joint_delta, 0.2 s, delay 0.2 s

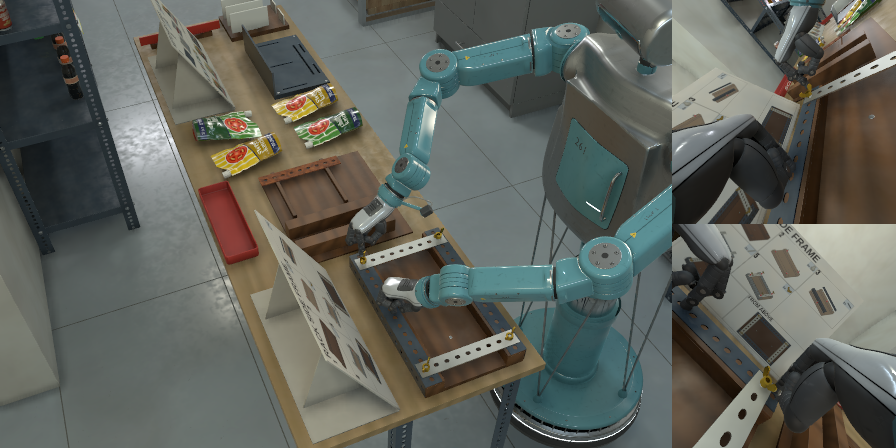R joints 83 29 -102 81 33 -48 77, 633 -138 921, 18 2 -98, 98 8 18, 0, tips 21 44 80, 17 49 125, 6 44 75. L joints 76 17 -89 51 100 -30 -29, 642 48 907, 12 -14 -98, -63 76 -18, 0, tips 21 -44 80, 18 -45 123, 6 -44 75. Torso joints 354. Base. Camera 1116 949 2178, -26 -67 -70, -92 39 -3

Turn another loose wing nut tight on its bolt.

R494463504501490466522500t501500501i500501500m500500500 L491490503480505497483500t501500501i498489504m500500500 B500500500
